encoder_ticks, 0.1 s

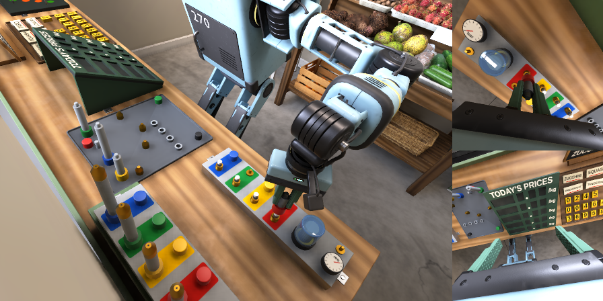R joints 139 38 -77 97 116 -115 67, 438 -193 374, 0 0 -100, 0 -100 0, 110. L joints 83 87 -56 92 89 -93 35, 407 588 114, 0 0 -100, 51 -86 0, 19. Torso joints 431. Base. Camera 739 676 575, -53 -43 -73, -72 68 12
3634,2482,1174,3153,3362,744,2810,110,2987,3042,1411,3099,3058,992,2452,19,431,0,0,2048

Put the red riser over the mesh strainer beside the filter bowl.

3634,2482,1174,3153,3362,744,2810,110,2979,3043,1406,3093,3058,1005,2449,10,431,0,0,2048
